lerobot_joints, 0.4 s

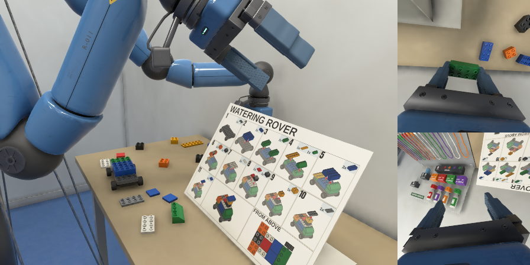R joints 4 12 140 0 -97 -32, 552 -249 410, 81 -6 -58, -25 86 -44, 94. L joints 4 39 53 0 -92 19, 657 256 120, 0 0 -100, -40 92 0, 62. Torso joints 741. Base. Camera 432 -645 449, 4 95 -32, 100 -3 3
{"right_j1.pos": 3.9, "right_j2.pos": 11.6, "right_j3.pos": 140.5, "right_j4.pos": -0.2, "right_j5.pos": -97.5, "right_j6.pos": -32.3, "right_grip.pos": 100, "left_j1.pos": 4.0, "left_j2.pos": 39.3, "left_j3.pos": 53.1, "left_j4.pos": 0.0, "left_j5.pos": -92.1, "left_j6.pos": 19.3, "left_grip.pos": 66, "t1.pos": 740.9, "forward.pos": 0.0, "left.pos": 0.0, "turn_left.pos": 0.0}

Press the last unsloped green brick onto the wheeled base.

{"right_j1.pos": 4.0, "right_j2.pos": 11.6, "right_j3.pos": 140.6, "right_j4.pos": -0.1, "right_j5.pos": -97.5, "right_j6.pos": -32.3, "right_grip.pos": 100, "left_j1.pos": 5.2, "left_j2.pos": 23.4, "left_j3.pos": 79.7, "left_j4.pos": -0.2, "left_j5.pos": -103.1, "left_j6.pos": 1.0, "left_grip.pos": 56, "t1.pos": 740.9, "forward.pos": -0.2, "left.pos": 0.0, "turn_left.pos": 0.0}
